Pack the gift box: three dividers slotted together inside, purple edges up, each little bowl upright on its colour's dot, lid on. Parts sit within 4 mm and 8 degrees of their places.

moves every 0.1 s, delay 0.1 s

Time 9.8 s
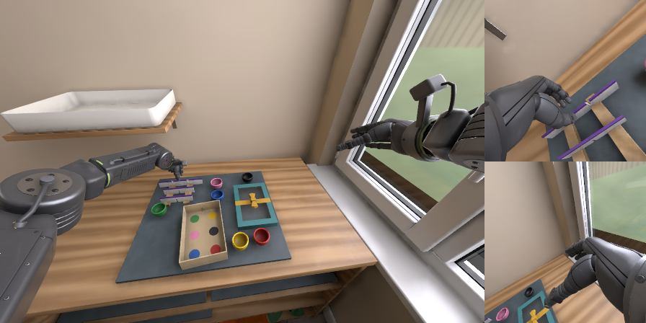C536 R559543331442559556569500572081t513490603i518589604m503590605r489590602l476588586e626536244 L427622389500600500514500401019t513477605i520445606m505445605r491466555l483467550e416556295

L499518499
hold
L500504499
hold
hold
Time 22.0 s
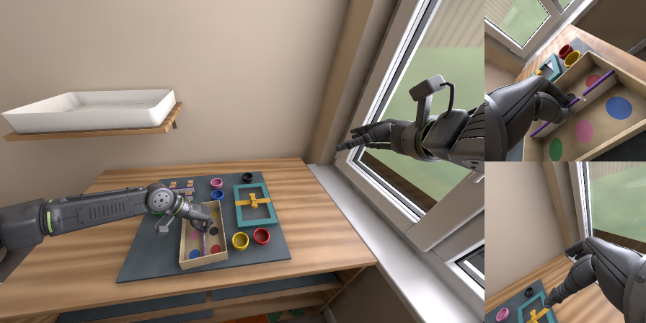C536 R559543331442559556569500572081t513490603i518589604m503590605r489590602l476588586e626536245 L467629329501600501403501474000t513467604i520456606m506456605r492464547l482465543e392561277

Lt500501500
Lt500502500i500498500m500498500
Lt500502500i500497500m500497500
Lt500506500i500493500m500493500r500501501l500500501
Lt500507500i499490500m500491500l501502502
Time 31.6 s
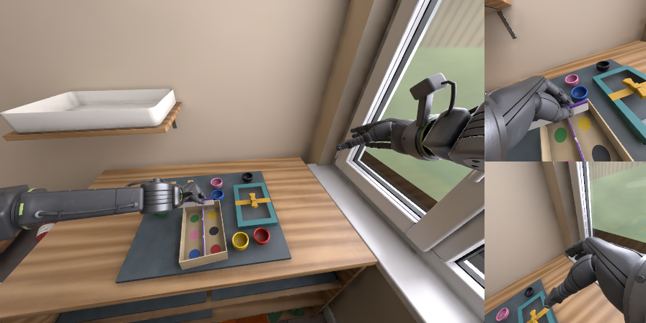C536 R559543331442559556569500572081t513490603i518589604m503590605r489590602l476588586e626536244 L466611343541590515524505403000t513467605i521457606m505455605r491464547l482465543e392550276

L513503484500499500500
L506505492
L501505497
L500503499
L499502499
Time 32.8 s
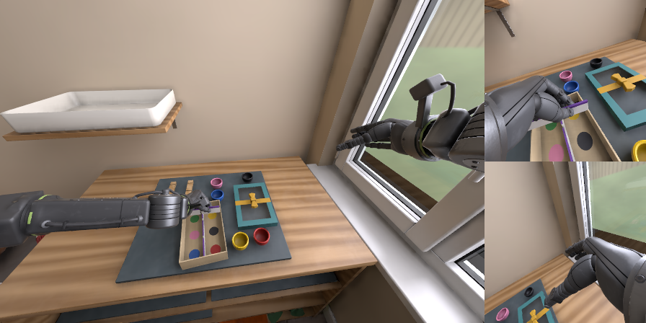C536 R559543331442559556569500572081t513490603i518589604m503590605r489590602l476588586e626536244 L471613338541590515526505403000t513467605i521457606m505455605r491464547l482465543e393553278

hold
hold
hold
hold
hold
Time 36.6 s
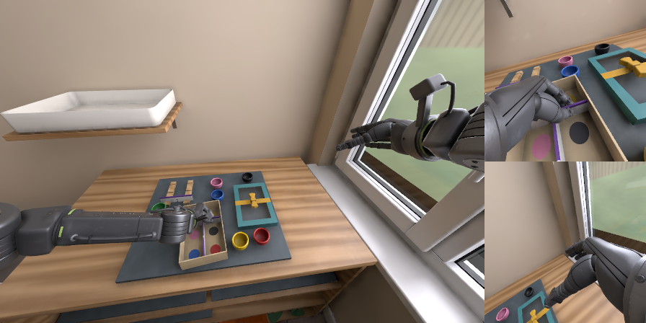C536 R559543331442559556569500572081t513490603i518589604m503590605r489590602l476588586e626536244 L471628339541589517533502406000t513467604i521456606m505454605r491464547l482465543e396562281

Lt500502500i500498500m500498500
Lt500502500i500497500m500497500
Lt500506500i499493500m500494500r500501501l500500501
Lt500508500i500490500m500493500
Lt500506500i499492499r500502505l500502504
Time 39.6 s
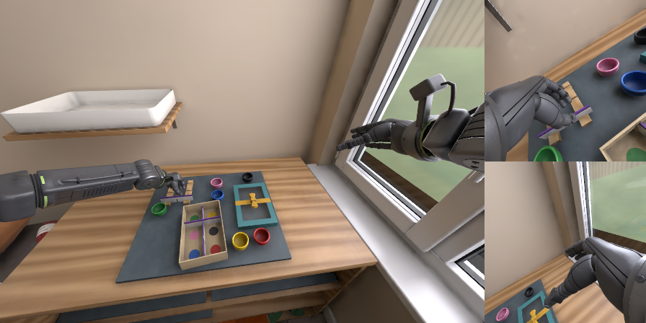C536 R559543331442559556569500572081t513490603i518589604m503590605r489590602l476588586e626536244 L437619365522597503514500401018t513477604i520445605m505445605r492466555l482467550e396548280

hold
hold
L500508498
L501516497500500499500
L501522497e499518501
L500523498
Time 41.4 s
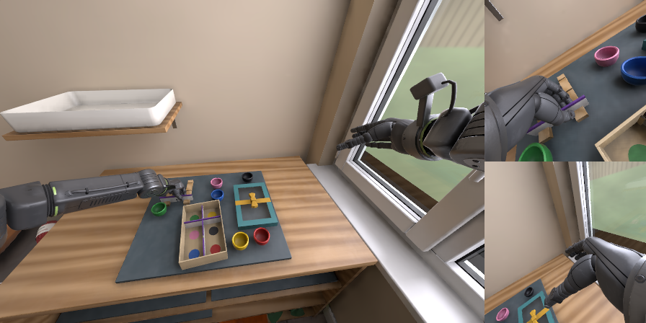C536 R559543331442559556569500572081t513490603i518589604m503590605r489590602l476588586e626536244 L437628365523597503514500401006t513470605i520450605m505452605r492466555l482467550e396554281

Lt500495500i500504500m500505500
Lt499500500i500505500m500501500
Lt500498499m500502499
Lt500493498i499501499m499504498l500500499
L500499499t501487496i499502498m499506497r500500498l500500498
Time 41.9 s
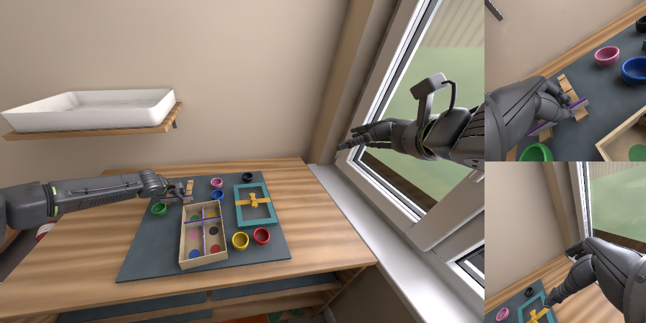C536 R559543331442559556569500572081t513490603i518589604m503590605r489590602l476588586e626536244 L437628365523597503514500401001t513469605i520456606m506455606r492466555l482467550e396554281

L500492499t501485495i499503498m499507497l501500498
L500483499i499504498m500507496r500500497l501499498
L500472499l501499498
L501463497t501488496m500508496r500500498
L506461491i499505498r500500498l500500498
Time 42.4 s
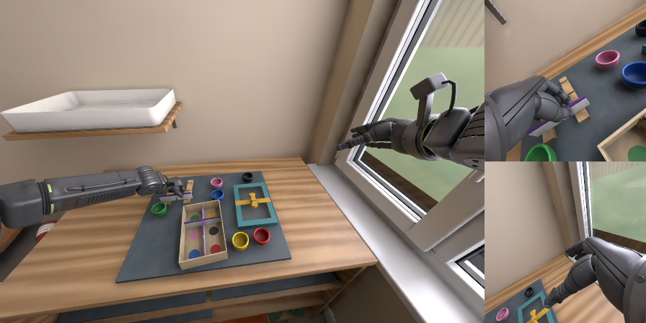C536 R559543331442559556569500572081t513490603i518589604m503590605r489590602l476588586e626536244 L437624365523597503514500401000t513466605i520455605m506455606r492466553l482466547e395552280

L513465483e494481491
L523475471501498500500r500500498l500500498e494484491
L532484461501496500500e495487492
L539491452502495500500t501488495r500500498l500500498e496493494
L544496447502496500500e499497498
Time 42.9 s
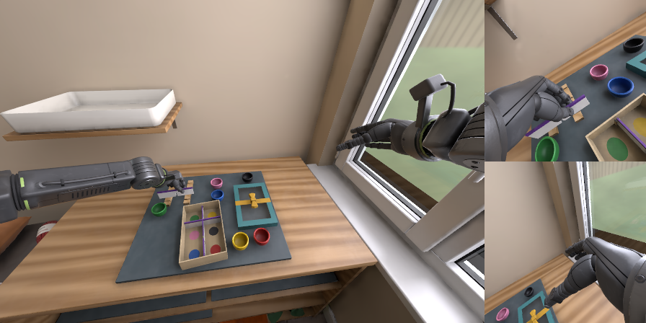C536 R559543331442559556569500572081t513490603i518589604m503590605r489590602l476588586e626536244 L444612357522597504516501401000t513466605i520455605m506455606r492466550l482466545e392545276

L546498445502496500500e503499503
L547500444502496500500r500499499l500499499e507500508
L547500443501496500500e514500514
L546500445501496500500e520500519
L539499452501496500500e520500519
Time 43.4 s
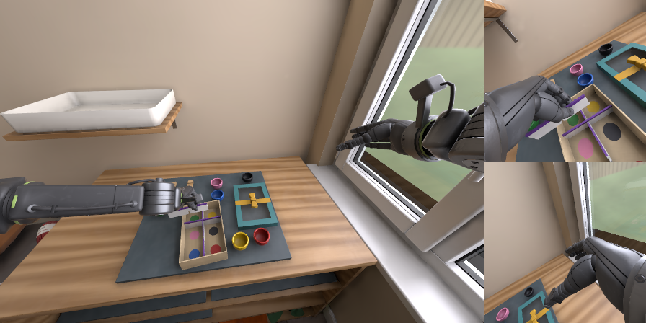C536 R559543331442559556569500572081t513490603i518589604m503590605r489590602l476588586e626536245 L462611336521597508522504402000t513466604i520455605m506456606r492466548l482465543e394544277

L530500462r500499499e523495518
L519502476e518493513
L509505487e513492508
L503505495500500500500
L500504498
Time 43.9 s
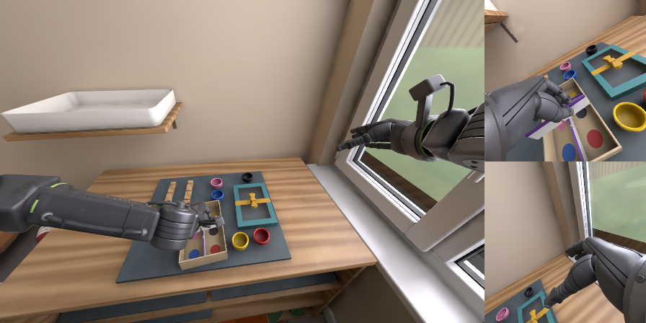C536 R559543331442559556569500572081t513490603i518589604m503590605r489590602l476588586e626536245 L474612323521597510526505403000t513466604i520455605m506456606r492465547l482465543e401543284

L500503499
hold
hold
hold
hold
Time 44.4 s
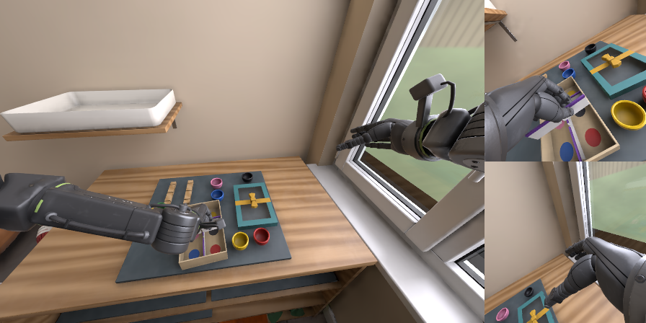C536 R559543331442559556569500572081t513490603i518589604m503590605r489590602l476588586e626536245 L474613323521597510525505403000t513466604i520455605m506456606r492464547l482465543e402542284

hold
hold
L498500499
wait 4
Lm498507497r499499499
hold
hold
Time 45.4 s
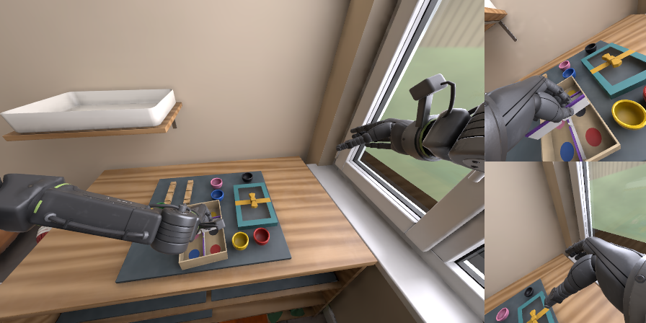C536 R559543331442559556569500572081t513490603i518589604m503590605r489590602l476588586e626536245 L474613323521597510525505403000t513466604i520455605m506456606r491464547l482465543e402543284

hold
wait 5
L499500499501502497500
L499500499502504495500
L499501499503506493500
L498501499503507493500
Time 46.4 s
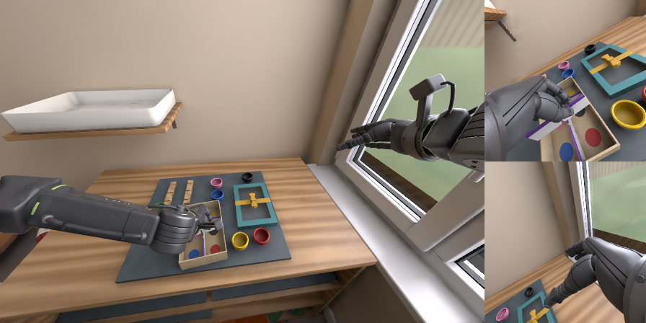C536 R560543329443559557571500571081t513490603i518589604m503590605r489590602l476588586e625536241 L475613322523597510522505403000t513466604i520455605m505456606r491464547l482465543e400543284

L498505499502505494500
L498509499502503495500
L498511499
L497510499
L497507498
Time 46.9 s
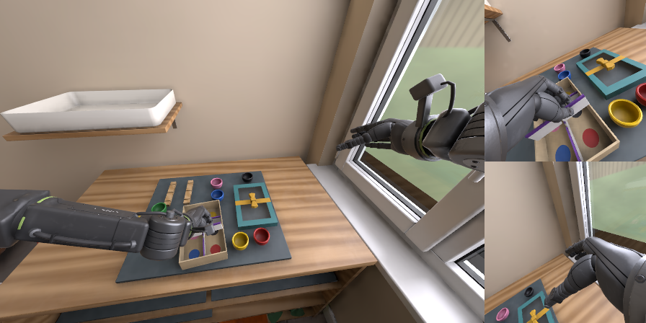C536 R559543331442559556569500572081t513490603i518589604m503590605r489590602l476588586e626536245 L474615323531594512518506402000t513466604i520455605m505456606r491464547l482465543e395548280

L496504498500500501500
L497504498499500503500e504496503
L499505499498500506500
L501506500498500508500
L503507500498500509500
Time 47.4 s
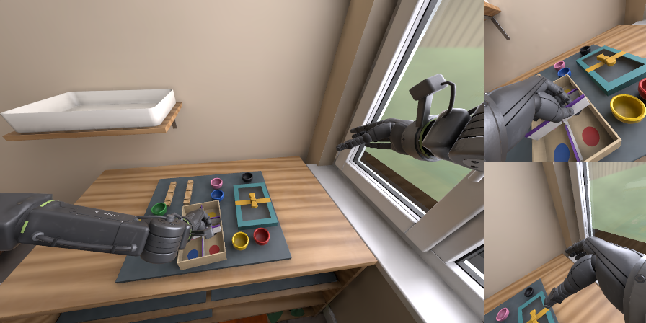C536 R559543331442559556569500572081t513490603i518589604m503590605r489590602l476588586e626536245 L473618322529595511518506402000t513466604i520455605m505456606r491464547l482465543e396548281

L503508500498500508500
L503510500499500506500
L502511500
L501513499
L500514499
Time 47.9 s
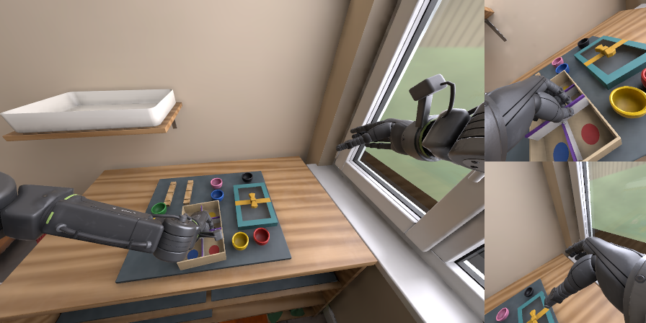C536 R559543331442559556569500572081t513490603i518589604m503590605r489590602l476588586e626536245 L474622323519598509517506402000t513466604i520455605m505456606r491464547l482465543e401548285

L500515499
L500512499
L500510499e503503503
L499506499e503501502
Le502501501
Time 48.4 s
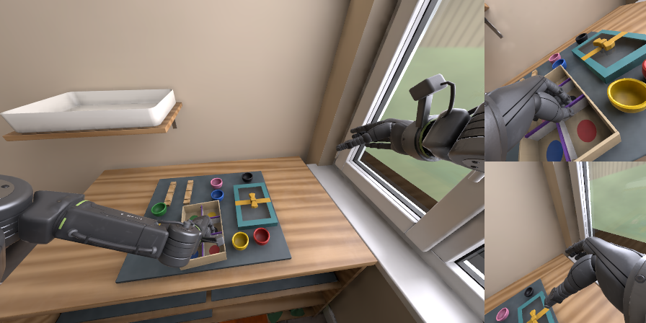C536 R559543331442559556569500572081t513490603i518589604m503590605r489590602l476588586e626536245 L474628323519598509517506402000t513466604i520454605m505456606r491464547l482465543e402552286

L499501499
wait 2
Lt501494498i499503499m500503498
Lt500501500i500501500m500501500
Li500499500m500499500
Lt500501500i500498500m500498500
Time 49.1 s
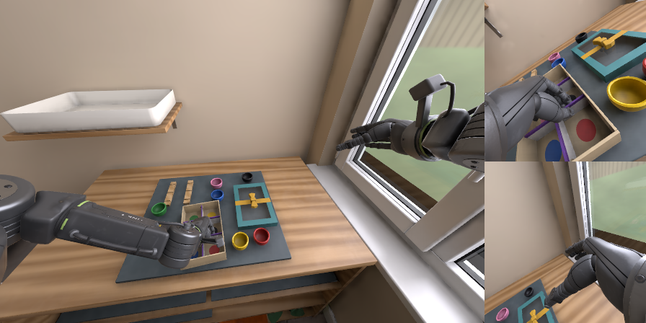C536 R559543331442559556569500572081t513490603i518589604m503590605r489590602l476588586e626536245 L474628323519598509517506402000t513467604i520454605m505455606r491464547l482465543e403552287

Lt500502500i500497500m500497500
Lt500503500i500497500m500497500
Lt500508500i500492500m500490500r500501503l500500502
Li500494500m500492499l500501503
Li500495500r500502506l501502505
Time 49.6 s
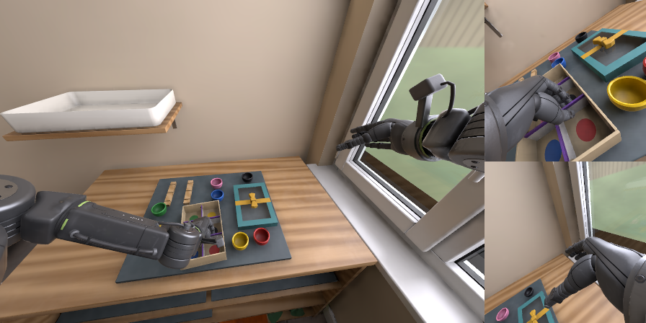C536 R559543331442559556569500572081t513490603i518589604m503590605r489590602l476588586e626536245 L474628323519598509517506402008t513471605i520450605m505451606r491464547l481465543e403552287

Lr500500504
Ll500500503
Lr500500502l500500501
Lt499500500l500500501
L500499499l501500501
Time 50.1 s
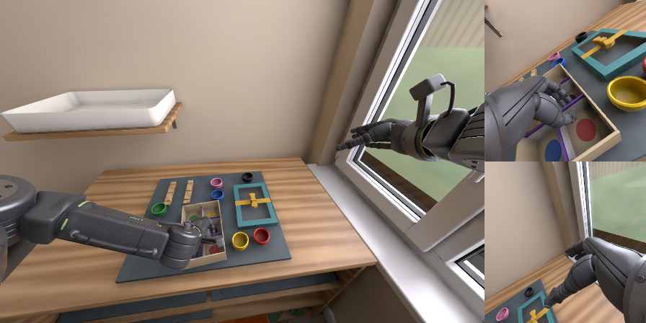C536 R559543331442559556569500572081t513490603i518589604m503590605r489590602l476588586e626536245 L474628323519598509517506402019t513476605i520445605m505445605r491465553l482467548e403552287

L500496499r500500501
L500490499l501500501
L499482499
L499473499r500501501
L504470499500501500500e501479497
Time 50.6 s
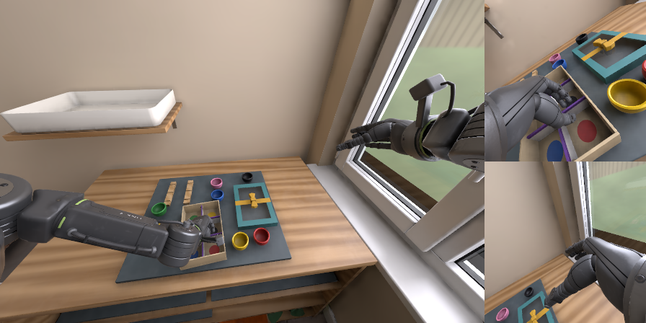C536 R559543331442559556569500572081t513490603i518589604m503590605r489590602l476588586e626536245 L474626323519598509517506402019t512476605i520445605m505445605r491465555l482467550e402551286

L513473500500502500500
L521481500499507500500
L524490500499513500500
L528496501498518500500
L533500501498522500500e515496509
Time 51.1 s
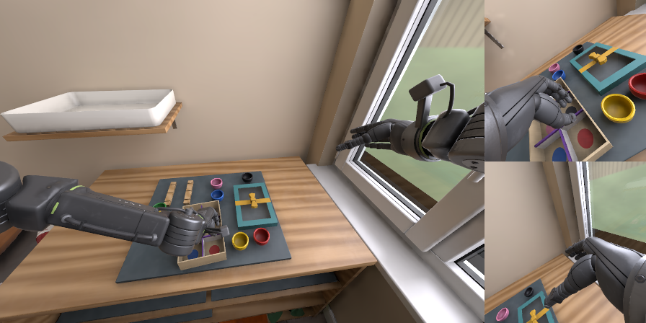C536 R559543331442559556569500572081t513490603i518589604m503590605r489590602l476588586e626536245 L479617323519598507511505401019t512476605i520445605m505445605r491466555l482467550e405544287

L539502501498523499500e521496512
L542503501498524499500e524497513
L543504501498523499500e527498514
L544504501498523499500e529498514
L544504501498523499500e532499514
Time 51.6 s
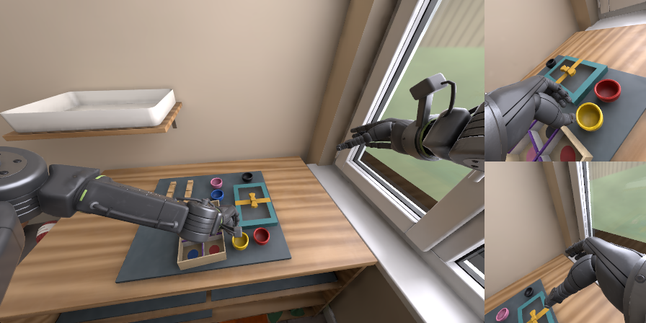C536 R559543331442559556570500572081t513490603i518589604m503590605r489590602l476588586e626536245 L495618324520598497479502402019t512476605i520445605m505445605r491466555l482467550e413543292

L544504501499524499500e534498513
L540503500499522499500e533497511
L533503500499518499500e526498508
L524502500499513499500e517504506
L514501500e508508504
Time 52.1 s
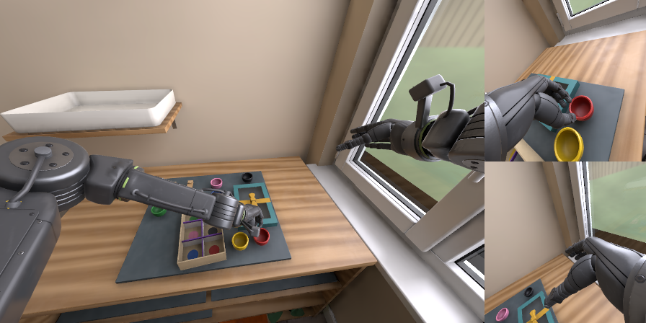C536 R560543329443559557571500571081t513490603i518589604m503590605r489590602l476588586e625536241 L512619322518598489449499414019t512476605i520445605m505445605r491466555l482467550e426541297

L506500499500504499500e501508502
hold
hold
hold
hold
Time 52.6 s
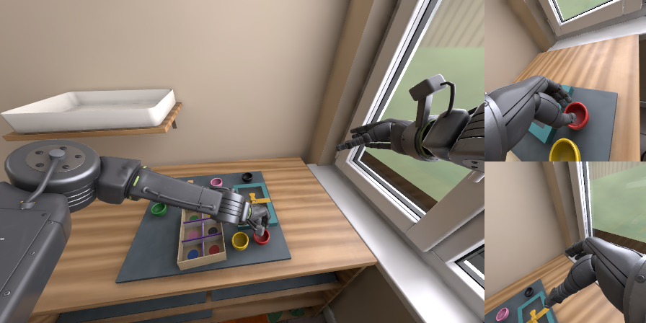C536 R560543329443559557571500571081t513490603i518589604m503590605r489590602l476588586e625536241 L516619322518597487443499418019t512476605i520445605m505445605r491466555l482467550e428543298

Lt500501500i499498501m500501500
Lt500508501i499490502m500506497
Lt500520502i497478502m499518480
Lt500529500i495472499m500519465
Lt500527497i495476496m500511467
Li495487496m501501478
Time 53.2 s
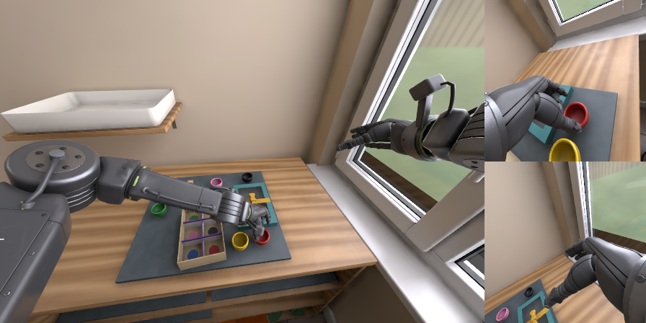C536 R560543329443559557571500571081t513490603i518589604m503590605r489590602l476588586e625536241 L516619322518597487443500418044t512499606i517420607m504464579r491466555l482467550e428543298

Lm501499490
Lm500500495
hold
hold
L499506499t501493501i500502500
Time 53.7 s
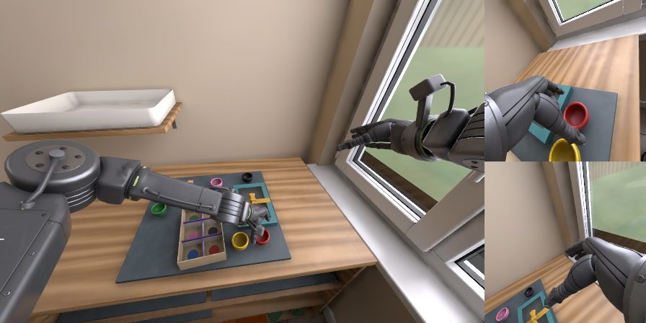C536 R560543329443559557571500571081t513490603i518589604m503590605r489590602l476588586e625536241 L516619322518597487443500418058t512510603i513415605m505464563r491466555l482467550e428543298

L499513499t501490501i500505500
L499517499i500504500
L499516499t500494500i500500499
L499515499i500498498
L499513499i500497498e497517501
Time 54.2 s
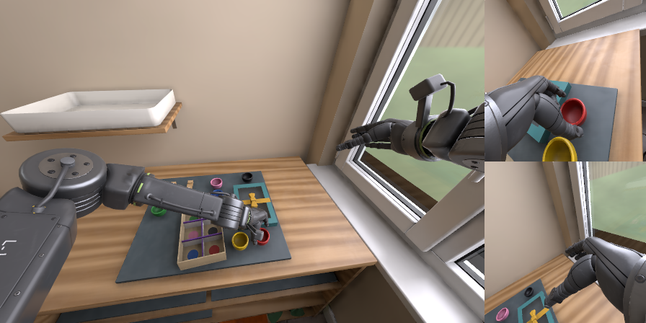C536 R560543329443559557571500571081t513490603i518589604m503590605r489590602l476588586e625536241 L516625322518597487443499418044t513500604i513423607m505464563r491466555l482467550e428547298

L499510499t500497501i500495499e497517501
Lt500493501i500502501m500500498r500500499l500500499e496516500
L499502499t500499501i500502500m500500499r501500500l500500501
Lt500496500i500506500l500500499
Lt500493500i500508500m500500498r500500498l500500498
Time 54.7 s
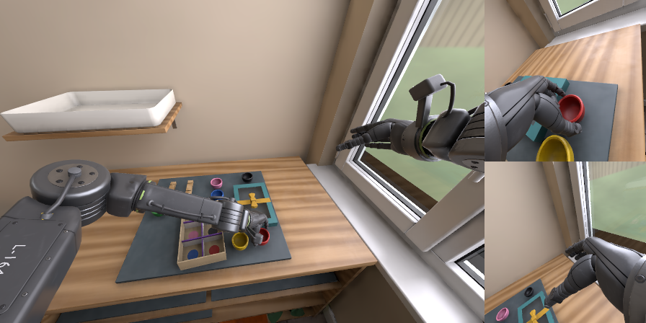C536 R560543329443559557571500571081t513490603i518589604m503590605r489590602l476588586e625536241 L516628323518597487443500418040t513495605i513422606m505464562r492466555l482467550e426553299

Lt500489500i500510501m500500497
Lt500505499i500498499m500500501r499500501l500500501
Lt500509500r500500502
L500500499t500499500i500499500
L501500500t500488499i500508500m500499498r500499498l500500499
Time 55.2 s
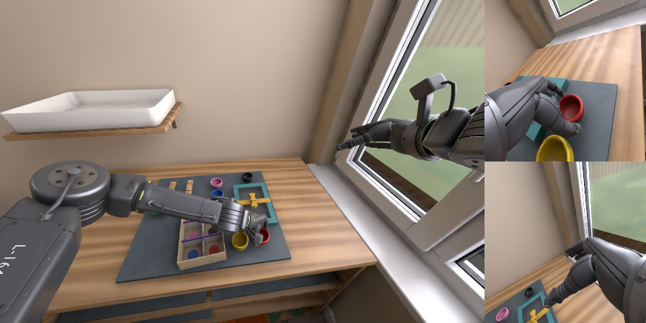C536 R560542329443559557571500571081t513490603i518589604m503590605r489590602l476588586e625536241 L516628322518597487443500418040t513496605i513424605m505464562r492466555l482467550e426554298

Lt501481498i501514500m500500497r500500497l501500498
Lt500501499i500501499m500500501r500500501l500500501
L500499499t500499500i500501500m500500502r500500502l500500501
Lt500492500i500507500m501500500r500499500l500500499
Lt501484499i501513500m500500497r500500497
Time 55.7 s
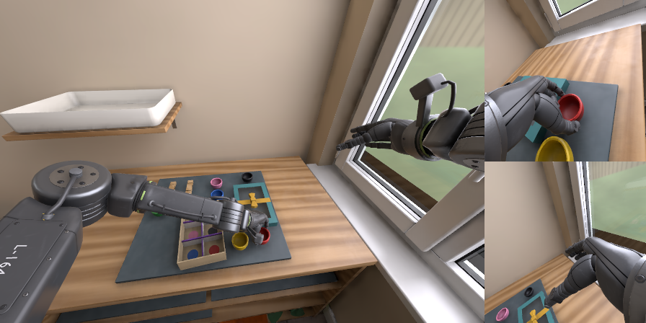C536 R560542329443559557571500571081t513490603i518589604m503590605r489590602l476588586e625536241 L516628323518597487443500418032t513490604i513427606m505464562r492466555l482467550e427554299

hold
Lt500485498i501515499m500500497r500500498l501499498
Li501516498m500500497r500500498
L499495499r500500498l501499498
L499488499m500500497r500500498l500500498
L499477499
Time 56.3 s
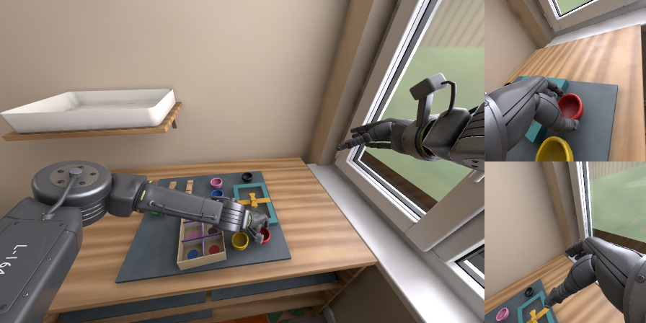C536 R560542329443559557571500571081t513490603i518589604m503590605r489590602l476588586e625536241 L516628323518597487443500418029t513488605i513428605m505464557r492466551l483466546e427554299

L500467499t501485497i501515499m500500498r500500498l500500498
L495463498e492469494
L486466495m500499498r500499498e486471491
L472474492500499499500e472477486
L458484489
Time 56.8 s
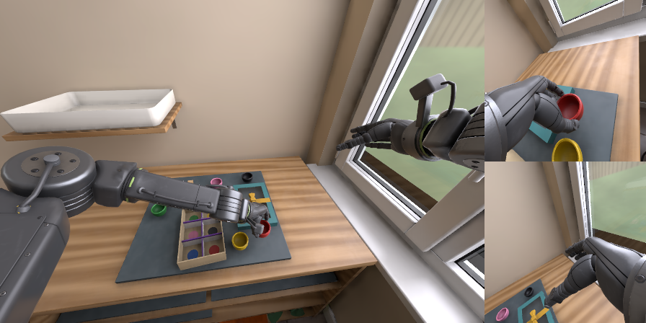C536 R560543329443559557571500571081t513490603i518589604m503590605r489590602l476588586e625536241 L515616322518597487443500418029t513488604i513428605m505463554r492466549l482466544e424545297

L447492487500498500500
L441496485500498500500r499499499l500499499
L439499484e449496467
L439499484500498500500e449494462
L445500485
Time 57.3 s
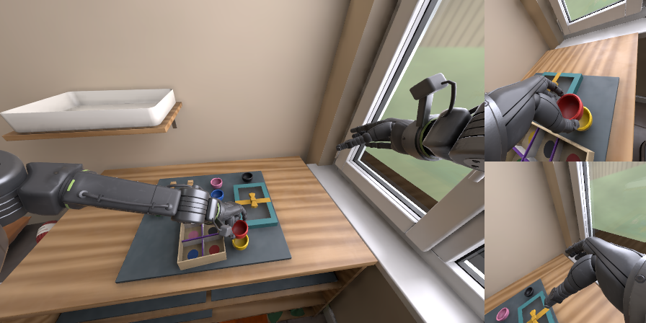C536 R559543331442559556569500572081t513490603i518589604m503590605r489590602l476588586e626536244 L494612319520597488446501416030t513488604i513428605m505463553r491464547l482465543e405541287

L455500488
L469502491
L482505495
L492507497
L497507498
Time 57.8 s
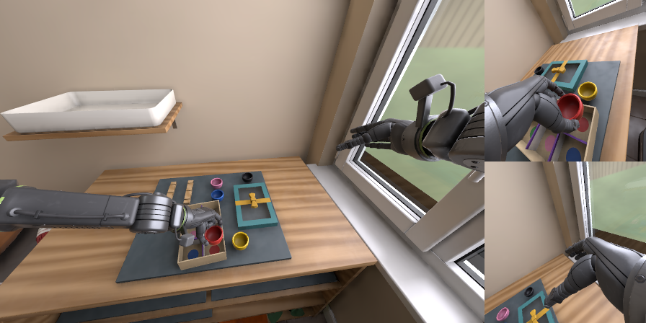C536 R559543331442559556569500572081t513490603i518589604m503590605r489590602l476588586e626536245 L478613315520597489448501415030t513488604i513428605m505463553r491464547l482465543e392541275

L499505499
hold
L500501499
hold
hold
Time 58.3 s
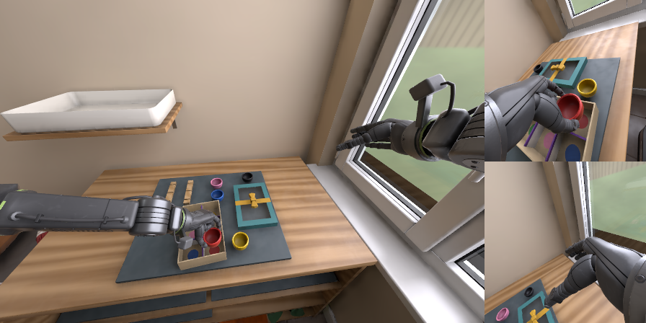C536 R559543331442559556569500572081t513490603i518589604m503590605r489590602l476588586e626536245 L477615315520597488447500415030t513488604i513428605m505463553r491464547l482465543e392542275

hold
L498507498
L497514496500500501500
L497521496
L498524497
L499525498
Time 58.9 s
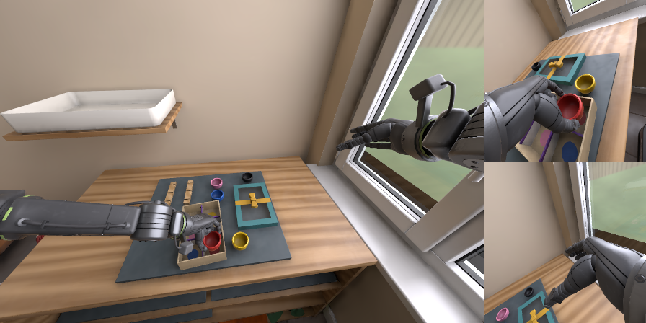C536 R559543331442559556569500572081t513490603i518589604m503590605r489590602l476588586e626536245 L477620314519597488447500415030t513488604i513428605m505463553r491464547l482465543e392545275

L500523499
L500516499
L500509499
hold
hold
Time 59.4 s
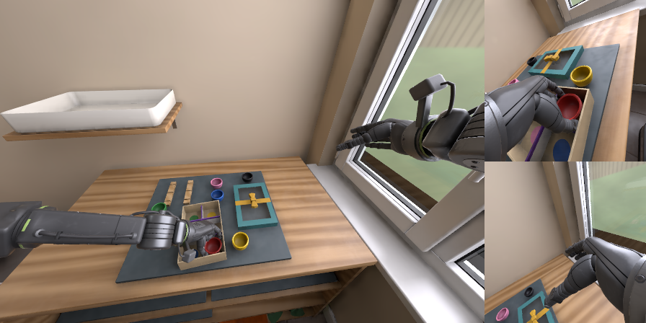C536 R559543331442559556569500572081t513490603i518589604m503590605r489590602l476588586e626536245 L477627314519598488447500415030t513488604i513428605m505463553r491464547l482465543e392552277

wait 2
Lt501492499i500508500
L499500499t500499500i500501500
Lt500501500i500499500
Lt500502500i501499500
Lt500502500i500498500
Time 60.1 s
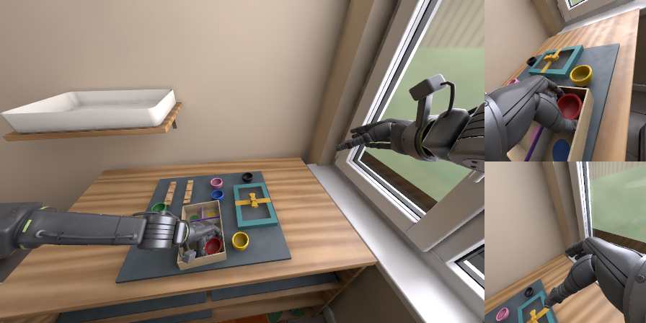C536 R559543331442559556569500572081t513490603i518589604m503590605r489590602l476588586e626536245 L477628314519598488447500415032t513489604i513427605m505463553r491464547l482465543e392552277

hold
hold
Lt500501500i500501500
L500496499i500502500e502495501
L500490499i500503500e501489500
L500482499i500502500
